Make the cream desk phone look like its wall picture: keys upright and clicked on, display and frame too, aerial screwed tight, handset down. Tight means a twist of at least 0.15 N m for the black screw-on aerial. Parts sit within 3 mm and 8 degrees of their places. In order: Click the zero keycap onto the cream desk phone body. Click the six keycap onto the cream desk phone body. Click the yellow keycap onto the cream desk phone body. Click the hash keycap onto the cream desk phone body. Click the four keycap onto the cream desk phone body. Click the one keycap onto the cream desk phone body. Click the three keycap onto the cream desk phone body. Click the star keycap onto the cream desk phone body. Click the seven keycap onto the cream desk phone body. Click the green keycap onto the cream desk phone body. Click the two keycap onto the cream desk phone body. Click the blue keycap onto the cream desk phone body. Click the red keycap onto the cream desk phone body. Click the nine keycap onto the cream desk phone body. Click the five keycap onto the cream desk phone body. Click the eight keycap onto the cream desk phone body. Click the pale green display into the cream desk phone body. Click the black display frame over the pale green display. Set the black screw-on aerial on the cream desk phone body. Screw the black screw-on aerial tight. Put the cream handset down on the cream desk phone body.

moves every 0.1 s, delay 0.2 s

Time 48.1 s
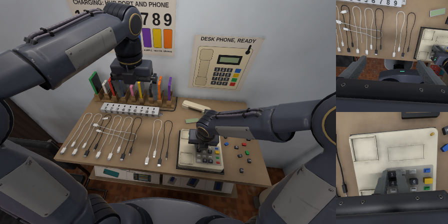C549 R534655333503598520599500487017e563539277 L473591345500600500599500488110e434537278

R501506500
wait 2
R501502499
R501499499
hold
R500498499
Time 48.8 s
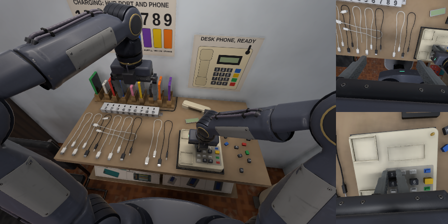C549 R534655333503598521599500488017e563540277 L473591345500600500599500488110e434537278

hold
hold
R500498499500500500510
R500498499500500500504
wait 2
R500496499
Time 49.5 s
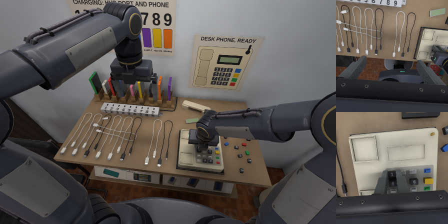C549 R534655333503598520599500487020e563540277 L473591345500600500599500488110e434537278

R500491499
R510487504499509501504
R528486512496524502500
R544489520494538503507
R552494523493547504500
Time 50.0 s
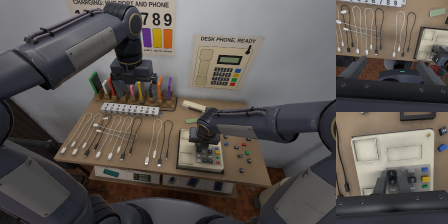C549 R536651334503598520598500483021e564539275 L473591345500600500599500488110e434537278

R554501524493551505500e509510521
R553508524494550506500
R545514520496543506500
R531518513498531504500
R518515507499519502500
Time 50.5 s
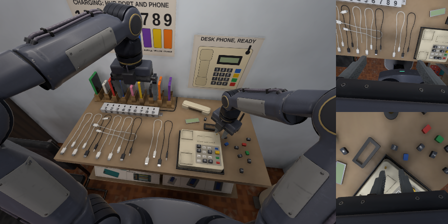C549 R562650346504600503552500415028e569543283 L473591345500600500599500488110e434537278

R507507503
R501501500
R499499499501500500500
hold
hold
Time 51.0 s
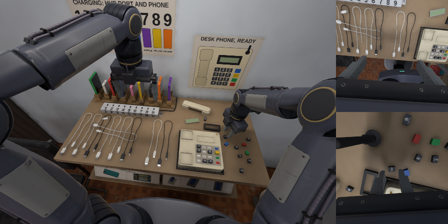C549 R572656350500600500523500403028e571548289 L473591345500600500599500488110e434537277

R500510499
R499519500
R499518500500501500500
R499511499
R500505499
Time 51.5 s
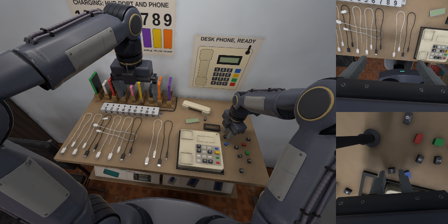C549 R571660350500600500522500403028e571549292 L473591345500600500599500488110e434537278

hold
hold
R500499499500500500472
hold
hold
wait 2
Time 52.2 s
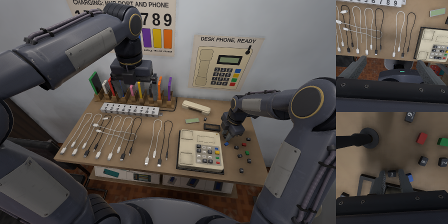C549 R571663350500600500521500402028e570550293 L473591345500600500599500488110e434537277

hold
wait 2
R500493499
R499485498500497500500
R492475493500483500500
R484468487500468500500
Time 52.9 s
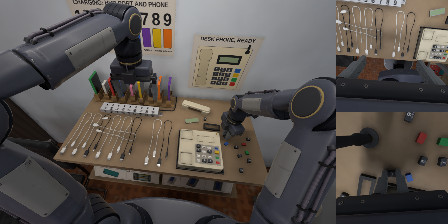C549 R571663350500600500521500402017e570550293 L473591345500600500599500488110e434537277

R474470480500457500500
R467480474500452500500
R462491470500450500500
R461498469499451500500
R468504474499461500500
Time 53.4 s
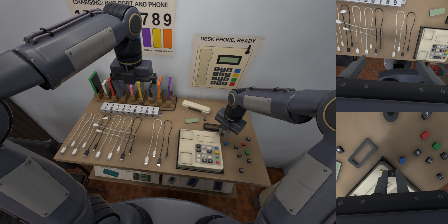C549 R561649343500600501573500431017e572543281 L473591345500600500599500488110e434537278

R476507481500472500500
R487505490500486500500
R495501496
hold
R500500499500500501500
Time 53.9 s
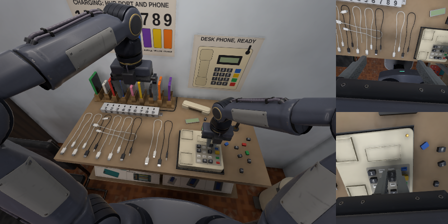C549 R546651331500600500599500487017e572541277 L473591345500600500599500488110e434537278

hold
hold
R500503499
R500507499
R501508499
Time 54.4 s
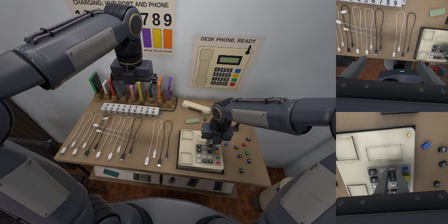C549 R546651331500600500599500487017e572541277 L473591345500600500599500488110e434537278

R501507499
R500506499
R500505499
R500505499
R500506499
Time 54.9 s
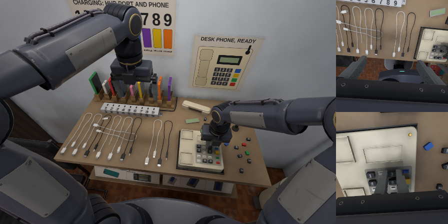C549 R546655331500600500599500487017e572542280 L473591345500600500599500488110e434537278

R500506499
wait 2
R500502499
R500499499
R500498499
hold
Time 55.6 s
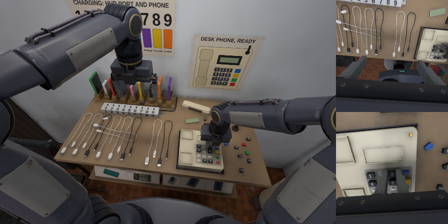C549 R546655331500600500599500487017e571543280 L473591345500600500599500488110e434537278

hold
hold
R500498499500500500510
R500498499500500500505
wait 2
R500498499
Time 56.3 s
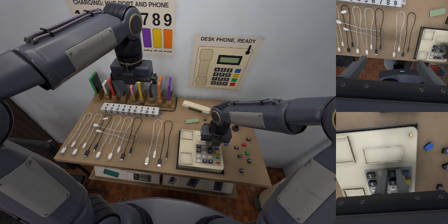C549 R546655331500600500599500487018e571542280 L473591345500600500599500488110e434537278

R500493499
R500488502500501500500
R501485516500503500500
R503487532500506499500
R505491546500509499500
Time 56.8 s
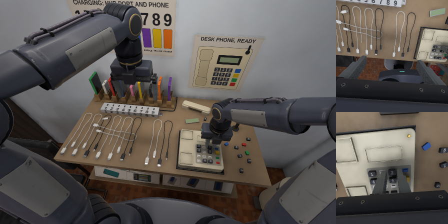C549 R546651332500600500599500486022e572542278 L473591345500600500599500488110e434537278

R506495552500511500500
R506498555500512500500
R505501555501512500500
R505508553501512500500
R505514547501511500500
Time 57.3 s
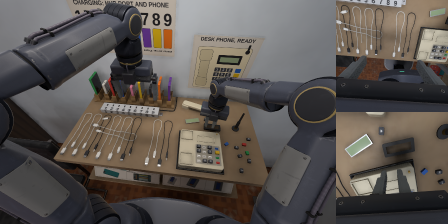C549 R549648359500600499595500468022e568548292 L473591345500600500599500488110e434537278

R504518534501508500500
R502517521501505500500
R501510509
hold
hold
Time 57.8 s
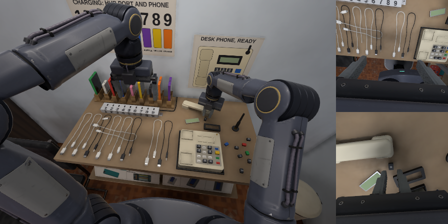C549 R551656377500600499589500455022e564562308 L473591345500600500599500488110e434537277

hold
R500510500
R499520500
R500519500
R500511499
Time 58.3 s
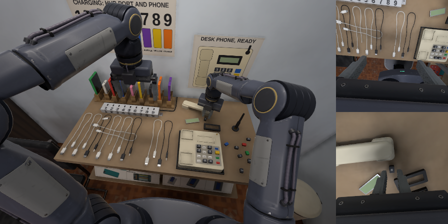C549 R551659378500600500589500455022e564563309 L473591345500600500599500488110e434537277

R500505499
R500501499
hold
R500499499500500500478
R500499499
hold
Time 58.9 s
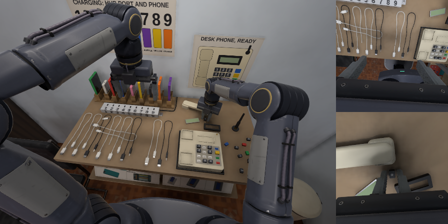C549 R551663378500600500589500455022e563566311 L473591345500600500599500488110e434537277

hold
hold
hold
R500493499
R499486496500498500500
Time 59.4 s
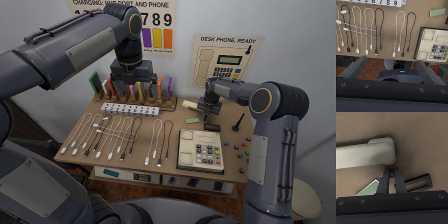C549 R551663378500600500589500455012e563566311 L473591345500600500599500488110e434537277

R495479483500486500500
R490476467500472500500
R487473455500459500500e517472467
R485474448500451500500
R484479445500449500500
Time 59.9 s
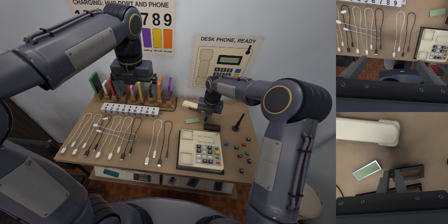C549 R548654369500600500598500482012e565559305 L473591345500600500599500488110e434537277

R483484442499448500500
R483491441499449499500
R483497440499448499500
R483503442499449500500
R484508444499451500500
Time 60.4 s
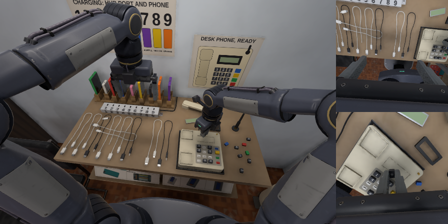C549 R539646340500600501572499569012e574546285 L473591345500600500599500488110e434537278

R487511455499463500500
R491511468499477500500
R495507483500489501500
hold
R500500499500500500500
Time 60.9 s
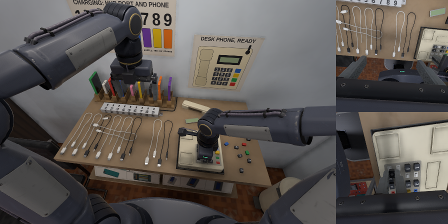C549 R532651317500600500514500599012e576542276 L473591345500600500599500488110e434537278

hold
hold
R500503499
R500507499
R500508499
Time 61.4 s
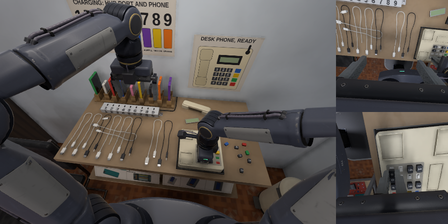C549 R532651316500600500513500599012e577542275 L473591345500600500599500488110e434537278

R500507499
R500507499
R500506499
R500505499
R500506499
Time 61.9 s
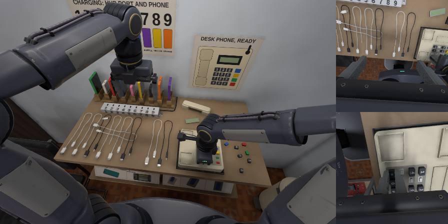C549 R532655316500600500513500599012e576543278 L473591345500600500599500488110e434537278

hold
hold
hold
R500503499
R500499499
hold
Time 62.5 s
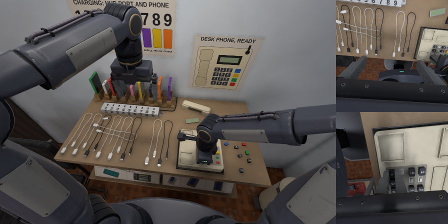C549 R532655317500600500513500599012e576543279 L473591345500600500599500488110e434537278

R500498499
hold
hold
R500498499500500500510
R500498499500500500505
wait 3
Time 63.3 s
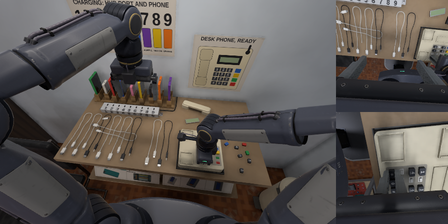C549 R532655316500600500513500599012e576543278 L473591345500600500599500488110e434537278

hold
R500497499
R500491499
R510487501500506500504
R527488504500517500500
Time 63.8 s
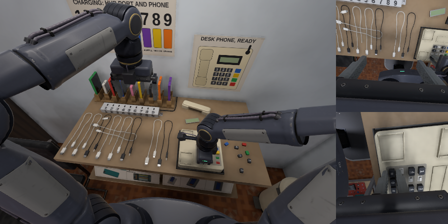C549 R532653316500600500513500599017e576543278 L473591345500600500599500488110e434537278

R543490507500529500510
R553492509500537500500
R559493510500541500500
R558496509500542500500
R555503509500540499500
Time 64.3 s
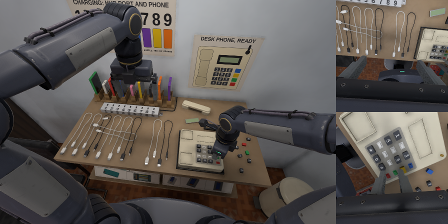C549 R552648320500600500556500583027e580541267 L473591345500600500599500488110e434537278

R552511508500539499500
R544517507500534499500
R530519504500523500500
R516515502501513500500
R506507500
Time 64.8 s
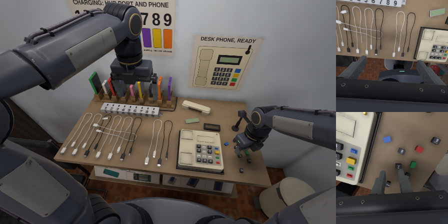C549 R579653324500600500596500528027e584542265 L473591345500600500599500488110e434537278

R501501499500501499500
hold
hold
R499510500500500500500
R499519500500501500500
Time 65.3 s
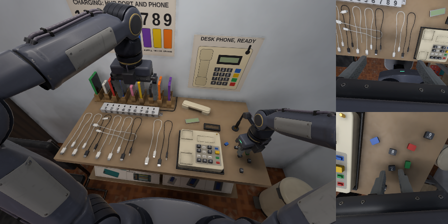C549 R582656325500600500598500521027e585543268 L473591345500600500599500488110e434537278

R499519500
R499512499
R500505499
hold
hold
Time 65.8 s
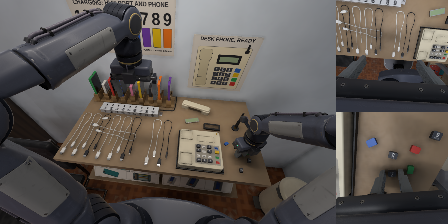C549 R581663325500600500598500520027e586545273 L473591345500600500599500488110e434537278

R500499499500500500473
hold
hold
hold
hold
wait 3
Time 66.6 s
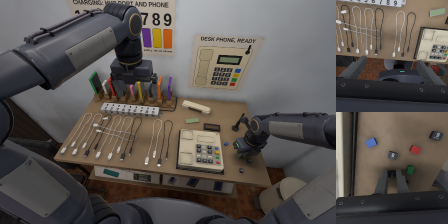C549 R581663325500600500598500520017e586545274 L473591345500600500599500488110e434537278

R499493499
R498487499500497500500
R489482499501481500500
R479480498500464500500
R473481497500454500500
R472483497500451500500
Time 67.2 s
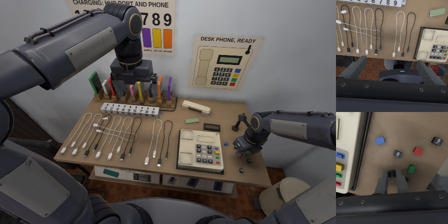C549 R578658325500600500593500538017e585544270 L473591345500600500599500488110e434537278

R472484497500450500500
R472486497500450500500
R471489497500451500500
R471491497500451500500
R470493497500450500500
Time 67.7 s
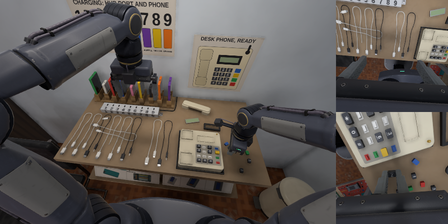C549 R564649324500600500526500597017e584542266 L473591345500600500599500488110e434537278

R469496497500449500500
R469499497499450500500
R469500497500450500500
R469502498500451501500
R469505497500451501500e502510523
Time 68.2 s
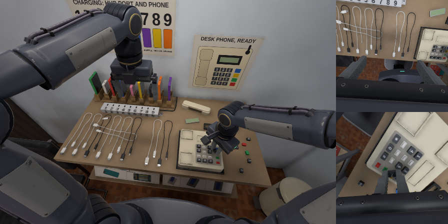C549 R547647323501600500438501578017e584543270 L473591345500600500599500488110e434537278

R473508497500458500500
R478509497500467500500
R486505498500482500500
R495501499
hold
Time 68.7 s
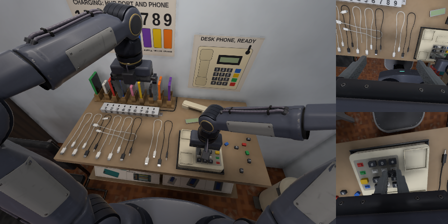C549 R533651322500600500401501514017e584547281 L473591345500600500599500488110e434537278

R500500499500500501500
hold
hold
R500503499
R501507499
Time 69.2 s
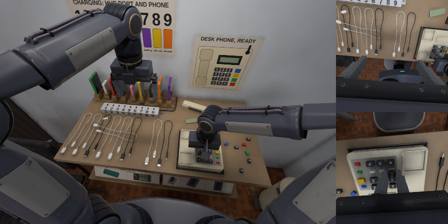C549 R533651322500600500401500513017e584548282 L473591345500600500599500488110e434537278

R501508499
R500507499501500500500
R500506499
R500506499
R500506499
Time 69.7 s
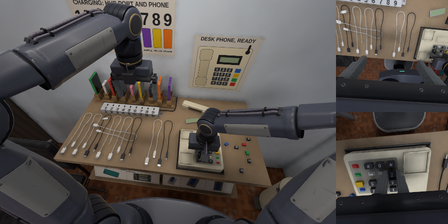C549 R533655322500600500401500513017e583549284 L473591345500600500599500488110e434537278

R500506499
hold
R500506499
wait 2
R500502499
R500499499
R500498499
hold
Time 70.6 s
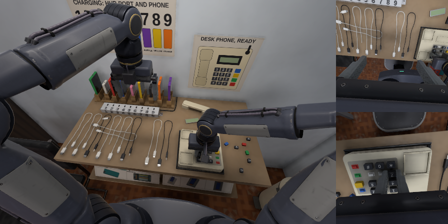C549 R533655322500600500401500513017e583549285 L473591345500600500599500488110e434537278

hold
hold
R500498499500500500510
R500498499500500500505
hold
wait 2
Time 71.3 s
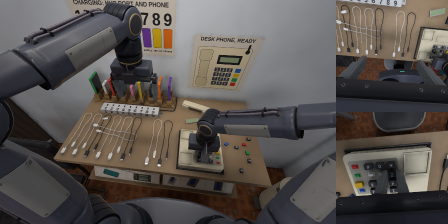C549 R533655321500600500401500513018e583549284 L473591345500600500599500488110e434537278

hold
R500499499
R500494499
R502488500500502500500
R517487501500511499500
R534489503500521500504
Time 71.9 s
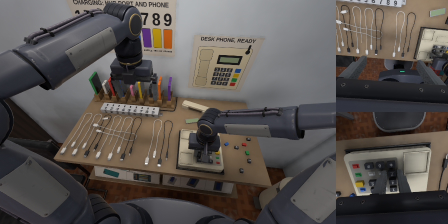C549 R533653322500600500401500513022e583549283 L473591345500600500599500488110e434537278

R546491504500531500500
R552491506500537500506
R556492506500540500500
R556495505500540500500
R557499506500541499500
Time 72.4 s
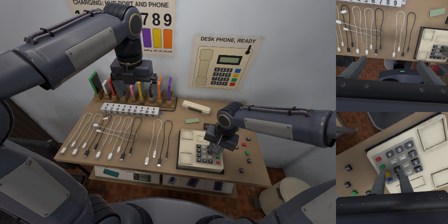C549 R551648324500600500415500553028e587545270 L473591345500600500599500488110e434537278

R554503506500540499500
R550510505500538500500
R546516504500535500500
R533519503500525499500
R521517502500516499500
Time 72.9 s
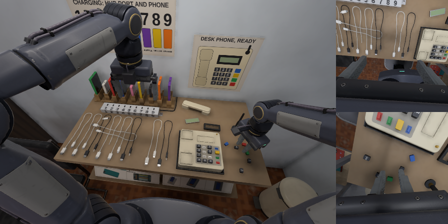C549 R581649327499600500474500597028e590544264 L473591345500600500599500488110e434537278

R510510500501507499500
R502503500501502499500
R499500499
hold
hold
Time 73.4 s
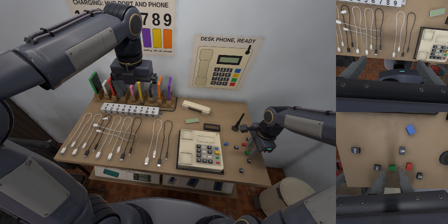C549 R591656328500600500501500600028e592547268 L473591345500600500599500488110e434537278

hold
R499499499
hold
R499499499
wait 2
R499510500
R499519500
R500518500
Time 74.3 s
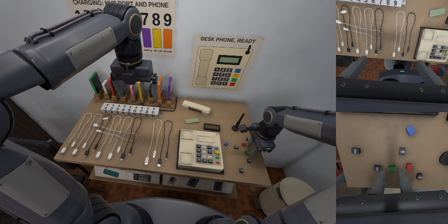C549 R591656328501600500501500600028e592547268 L473591345500600500599500488110e434537278

R500511500
R500505499
hold
hold
R499499499500500500472
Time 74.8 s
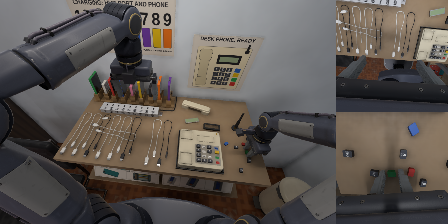C549 R591663328500600500501500600028e594549272 L473591345500600500599500488110e434537278

hold
hold
hold
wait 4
R500493499
R498486499500503500500
